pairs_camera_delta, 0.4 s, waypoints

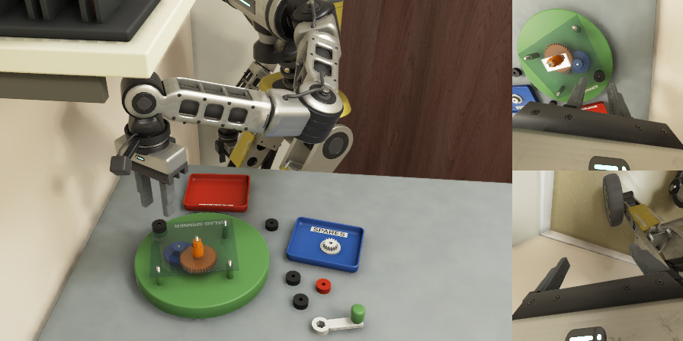R -93 -10 1873, 0 82 58, 45 51 -73, 110. L -168 56 912, 0 82 57, -85 -31 44, 38. Base. Camera 1532, 0 -82 -58

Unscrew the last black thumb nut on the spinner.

R: position x=-1 y=+0 z=+0 rotation rx=-0.1 ry=+0.1 rz=+0.4 | L: position x=-3 y=+6 z=+6 rotation rx=+0.1 ry=+4.5 rz=+3.5 | base forward=+0 left=+0 turn_left=+0.0
